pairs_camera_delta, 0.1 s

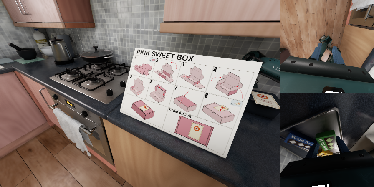R 392 -3 584, -41 66 63, -35 52 -78, 55. L -347 143 192, 0 84 54, 63 -42 65, 36. Base. Camera 358, 0 -84 -55

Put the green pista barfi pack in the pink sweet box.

R: position x=+0 y=-13 z=-17 rotation rx=+0.0 ry=+1.7 rz=+1.1 grip=-3 | L: position x=+0 y=+0 z=+0
